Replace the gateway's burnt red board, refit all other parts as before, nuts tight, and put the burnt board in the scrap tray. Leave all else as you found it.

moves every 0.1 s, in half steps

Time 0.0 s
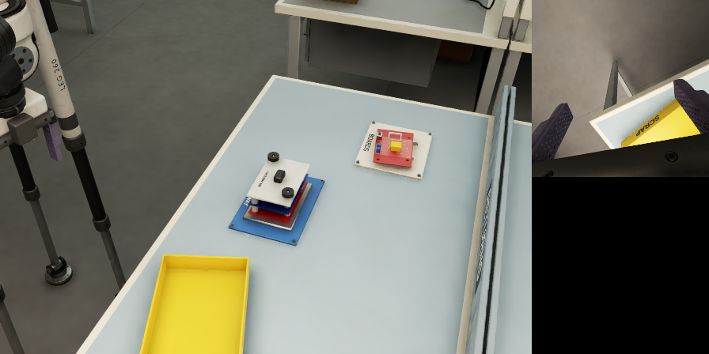C539 R409654435500600500558500581110e324619458

hold
B504503500
B513510500
B525519500
B536527500
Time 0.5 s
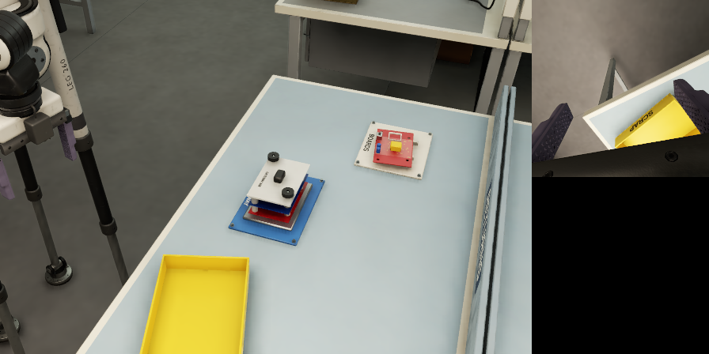C539 R417654435500600500558500581110e331619458

B543533500
B545534500
B542532500
B534526500
B523518500
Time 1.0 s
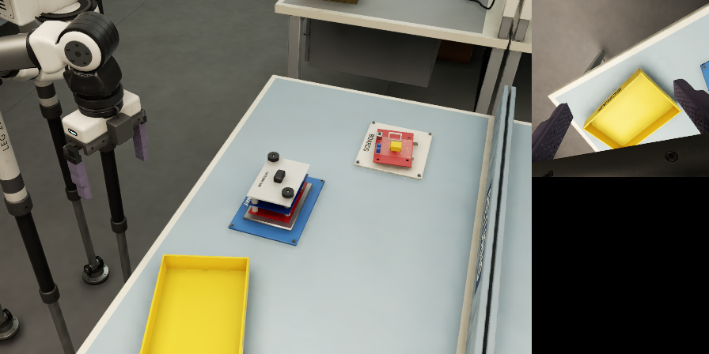C539 R445654436500600500558500581110e359619459

B511508500
hold
hold
hold
hold
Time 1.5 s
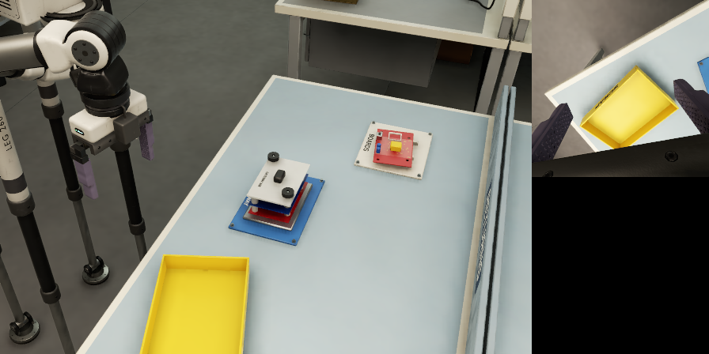C539 R446654436500600500558500581110e362619459

hold
hold
R515498510
R534498522
R554498534
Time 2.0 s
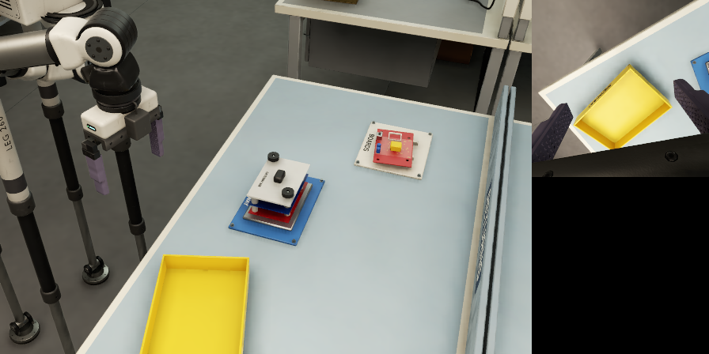C539 R451653439500600500558500581110e364618458

R570496542
R580494550
R584494551e571472484
R586496552e576472487
R586496552e580476489
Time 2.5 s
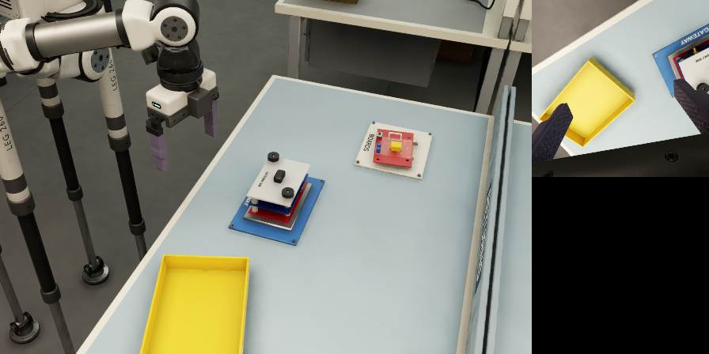C539 R473652452500600500558500581110e382612453

R586494552e585498483
R584494551e591512479
R580496550
R573496546
R558496536
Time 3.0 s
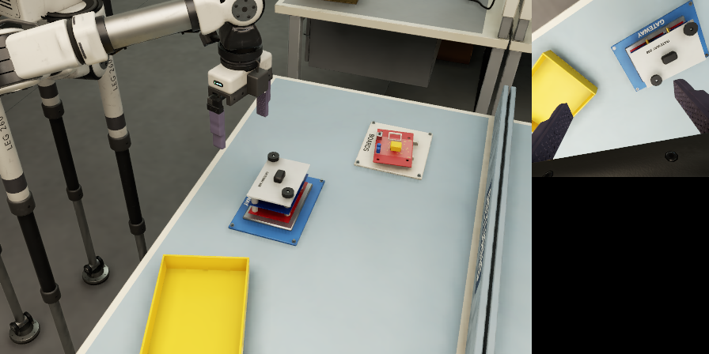C539 R495651466500600500558500581110e405611450

R539498524
R519498512
hold
R500500500
hold
R502504501500502500460
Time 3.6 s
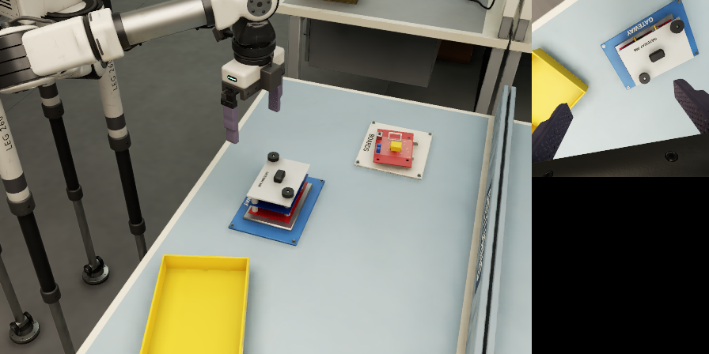C539 R498650468500600500558500581110e411610450

R506516501500512500460
R515532501500522500460
R526554502500526500500e524534488
R534570504500528500500e534552481
R538582504500528500460e536544487
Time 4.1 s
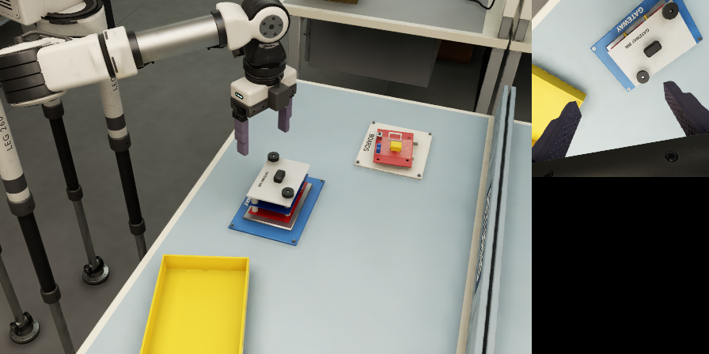C539 R502659468500600500571500571090e416616448

R540584505500528500460
R539580506500528500466
R536574505500528500500
R528558503499528497500
R519538503499534497500
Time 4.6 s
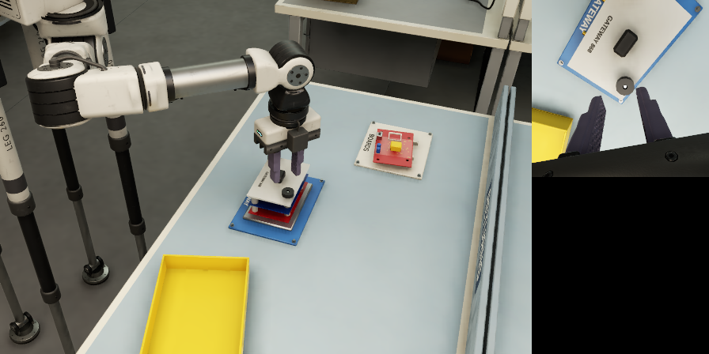C539 R513682470500600500588500547035e425624447

R508518502500562500500
R502506501500592500500
R500500500500608500500
R500498500500612500500e498500499
R500498500500612500500
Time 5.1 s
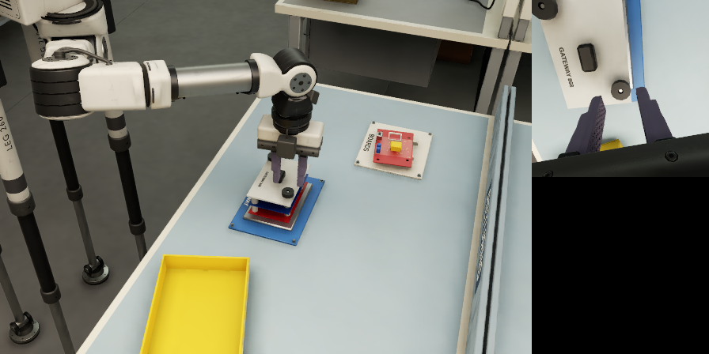C539 R514684470500600500597500478035e426622448

R500500500500610500500e496490503
R500500500500610500500e498502499
R500500500500612500500
R501500498500612500500e501506498
R500498500500612500500e501506498
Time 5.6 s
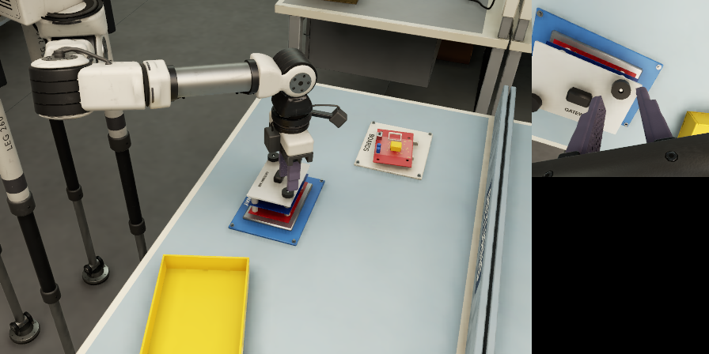C539 R514684470500600500520500402035e426621448

R500500500500612500500
R500500500499612502500e502498501
R500500500499610502500e501506498
R500502500500610500500
R498500499500612500500e498502499
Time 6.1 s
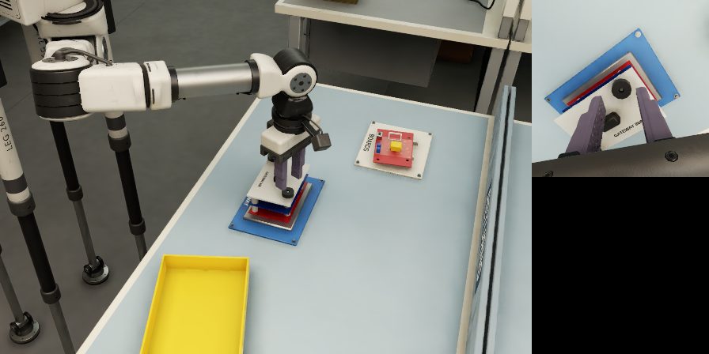C539 R514684470500600500426500433035e426620449

R500498500500612500500e499506497
R502500501500612500500
R500500500500612500500e502500501
R500500500500610500500e501508498
R500502500500604500500
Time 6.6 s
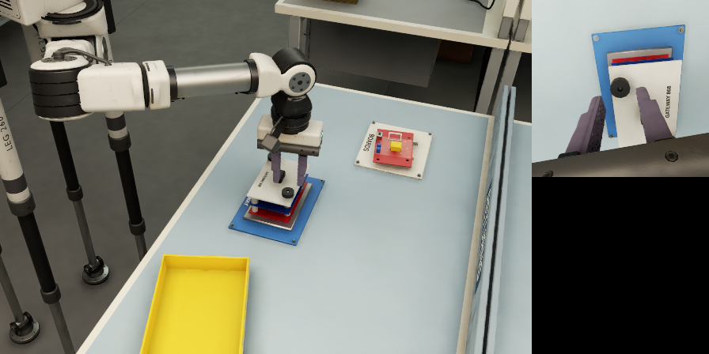C539 R514684470500600500405500530035e426621448

R500500500500566500500
R499498502500524500500
R500500500
hold
R500502500
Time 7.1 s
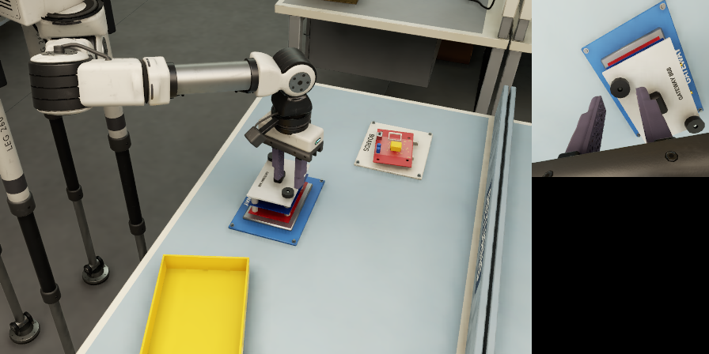C539 R514684470501600500418500557035e426619449

R500510500
R498518499
R500522500
R501524498
R500526500
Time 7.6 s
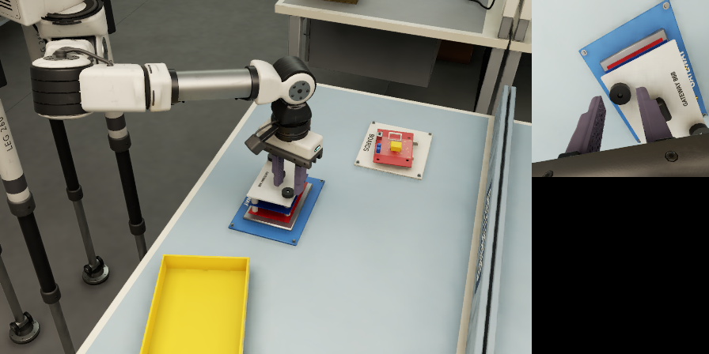C539 R514688470500600500417500556035e426621448

R500526500
R500518500
hold
hold
R500498500500500500465
hold
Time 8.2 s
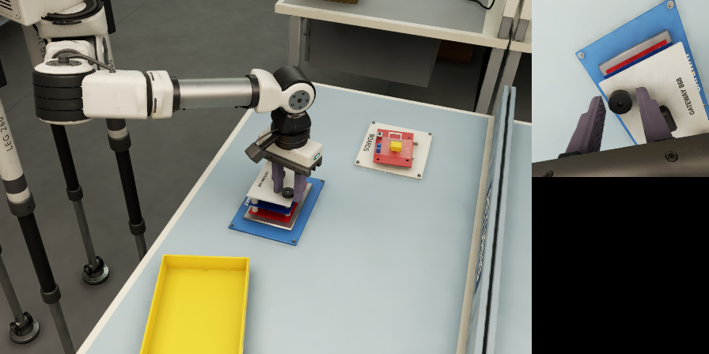C539 R514692470500600500417500556035e427623448

R500500500
hold
hold
hold
R500500500500492500500
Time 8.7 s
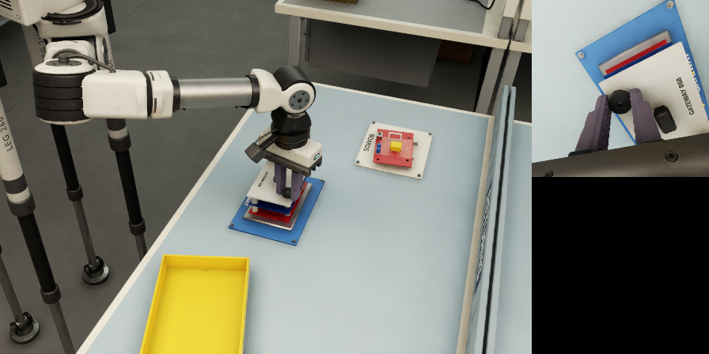C539 R514692470500600500417500556022e427623448

R500500500500454500500
R500500500500412500500
R501500498500392500500
R501500498500390500500
R501500498500390500500e502528492
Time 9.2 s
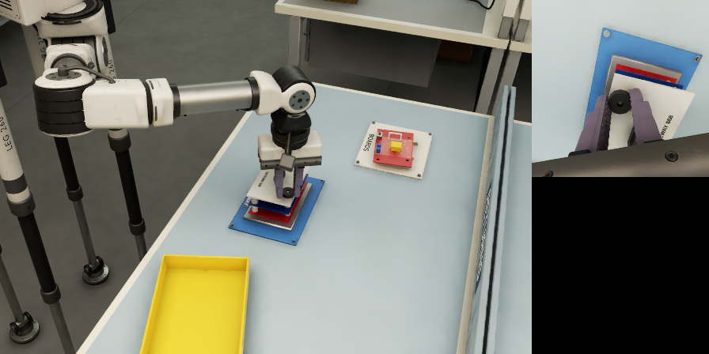C539 R514692470500600500403500475022e426627447

R501500498500390500500
R501500498500388500500
R503500499500388500500
R503500499500390500500
R503500499500390500500
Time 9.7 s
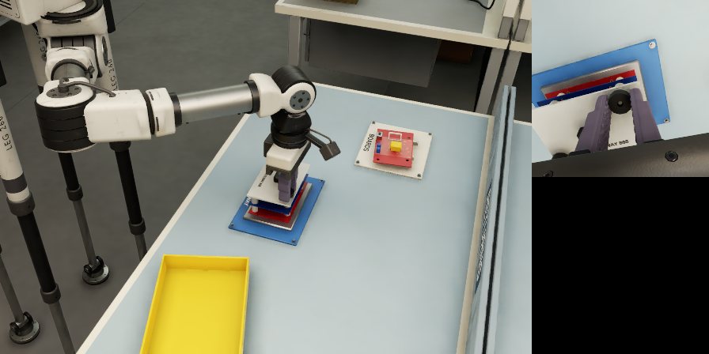C539 R514692470500600500472500404022e427633445

R503500499501390498500
R503500499501390498500
R503500499500388500500
R502500501501388498500e504524497
R502500501501390498500
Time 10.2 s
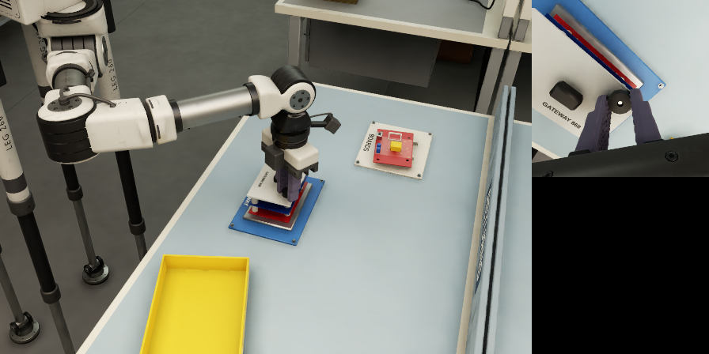C539 R514692469500600500560500420022e427637444

R502500501500390500500
R502500501502388501500
R502500501502388501500
R502500501502388501500
R501500503502390501500
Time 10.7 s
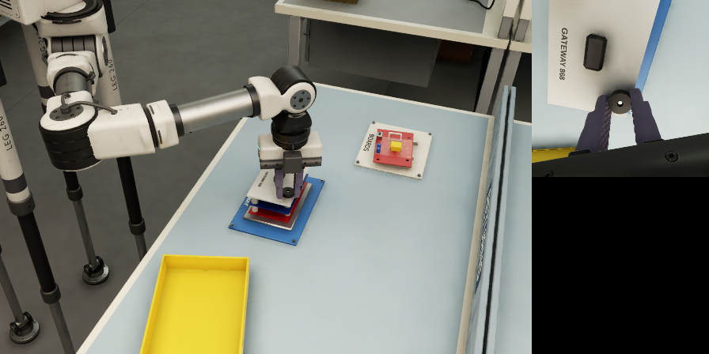C539 R514692469500600500598500521022e427641444

R499500502502390501500
R499500502502388501500
R499500502502388501500
R499500502500390500500
R499500502500390500500e504518500
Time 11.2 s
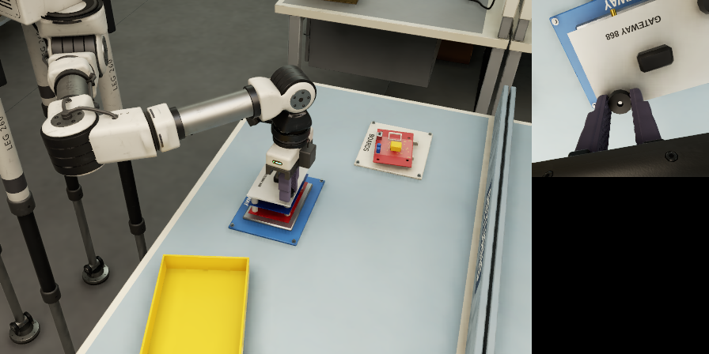C539 R514692470500600500541500591022e428643444

R500500500502396501510
R500500500502434501508
hold
hold
R498500499500500500500
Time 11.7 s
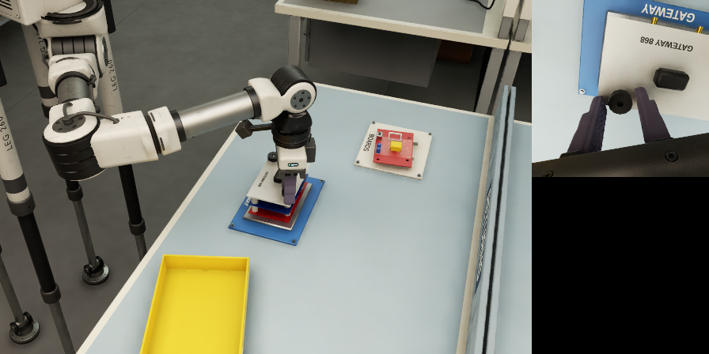C539 R514692470500600500493500600030e428645444

hold
hold
hold
R500500500500546500500
R500500500500590500500
R500500500500608500500
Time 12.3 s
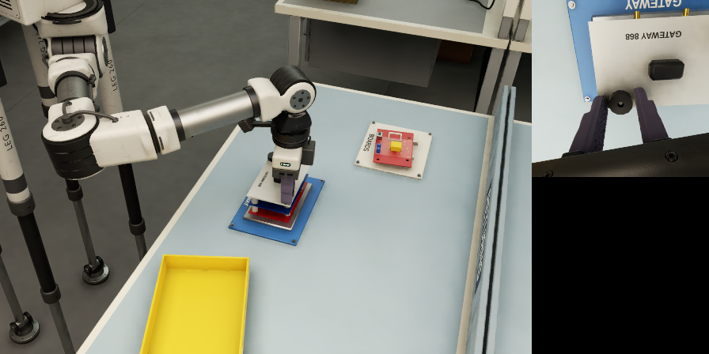C539 R514692470500600500525500597030e428644444

R500500500500610500500
R500500500500610500500
R500500500500608500500
R500500500500608500500
R500500500500610500500
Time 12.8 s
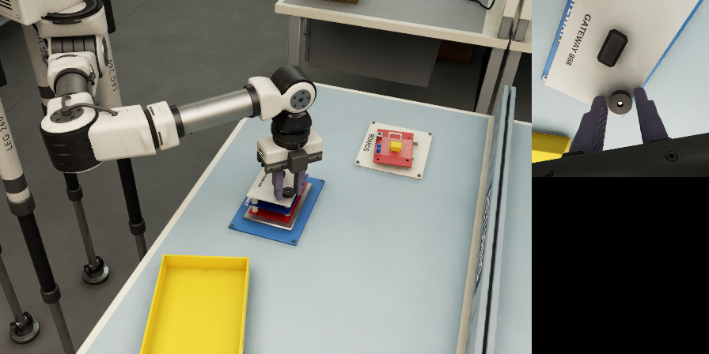C539 R514692469500600500592500539030e427641444

R500500500500610500500
R500500500500608500500
R500500500500608500500
R500500500500610500500e502494501
R500500500500610500500
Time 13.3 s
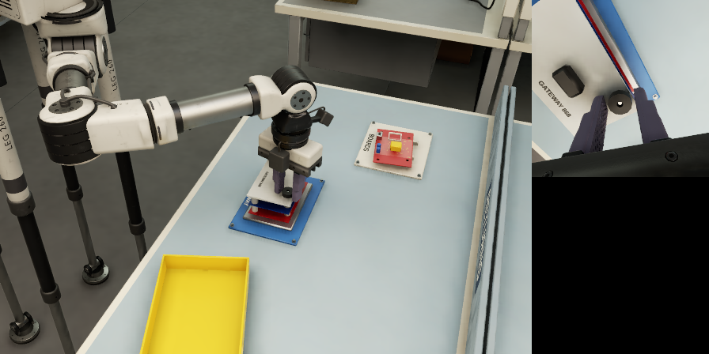C539 R514692469500600500581500442030e427638444

R502500501500608500500
R500500500498608499500
R500500500498610499500
R500500500500610500500
R500500500500608500500
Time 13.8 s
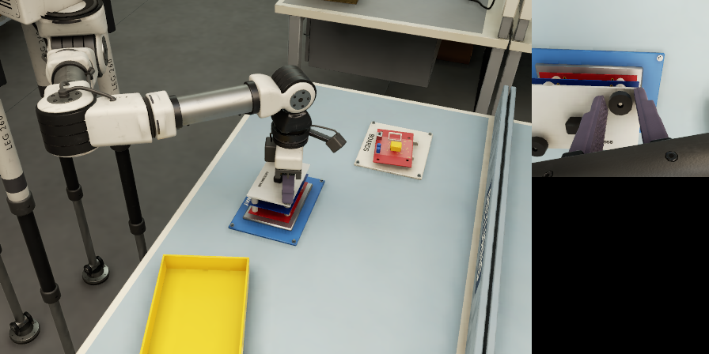C539 R514692470500600500483500401030e427634445

R500500500500608500500
R499500502500610500500
R500500500500610500500
R500500500500608500500
R500500500500608500500
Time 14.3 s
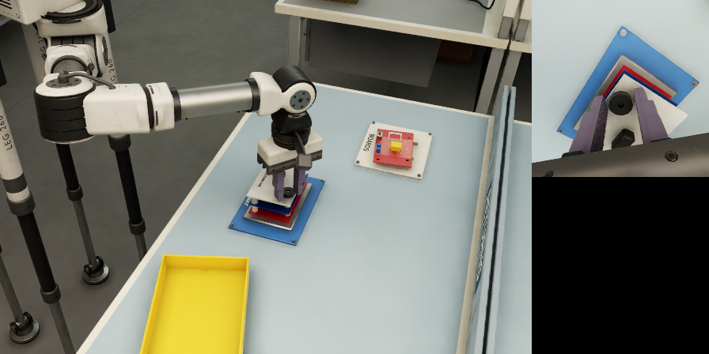C539 R514692469500600500411500454030e427629446

R500498500500610500500
R500500500500610500500e502484505
R500500500500608500500
R502500501500608500500
R500500500500602500470
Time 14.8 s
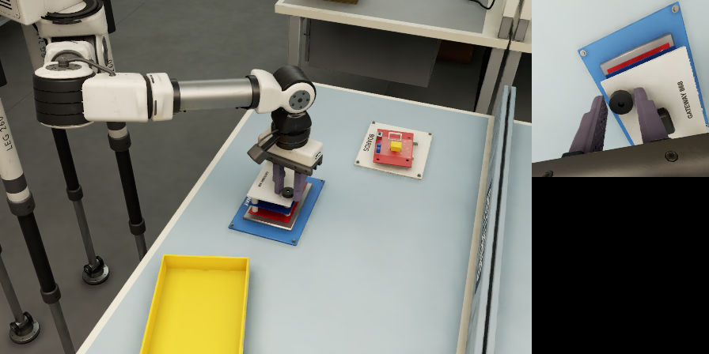C539 R514692469500600500420500559030e427623448

R500500500500570500500
R500500500500534500500
R500500500500512500500
R500500500500494500500
R500500500500454500500
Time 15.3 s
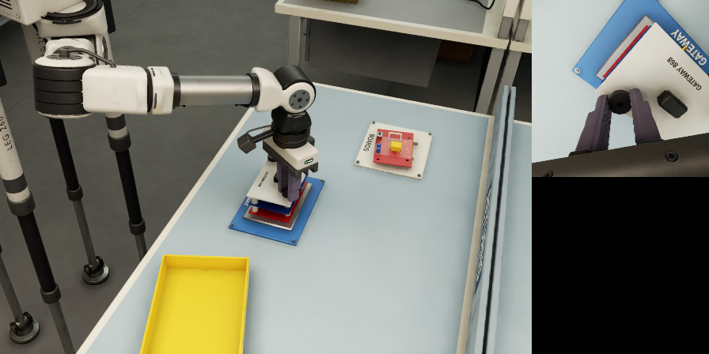C539 R514692470500600500442500582022e427620449

R500500500500414500500
R500500500500394500500
R500500500500390500500
R500500500500390500500e500532491
R501500498500390500500
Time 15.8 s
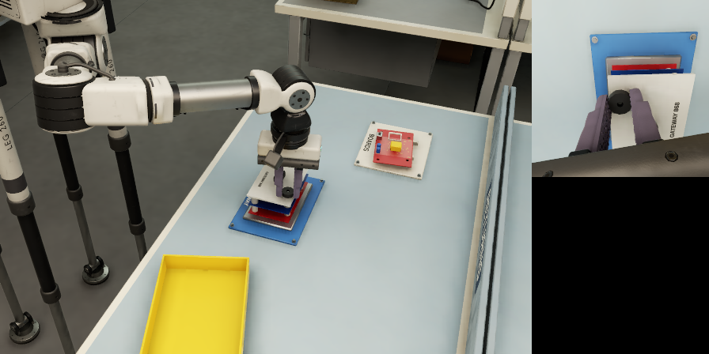C539 R514692470500600500400500503022e426627447

R501500498500390500500
R501500498500390500500
R501500498500390500500
R501500498500390500500
R503500499500390500500
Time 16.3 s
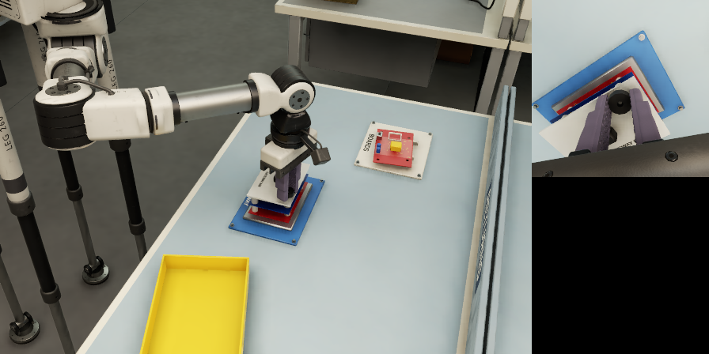C539 R514692470500600500446500416022e426632445

R503500499500390500500
R503500499500390500500
R503500499500390500500
R503500499500390500500
R502500501500390500500e505520498
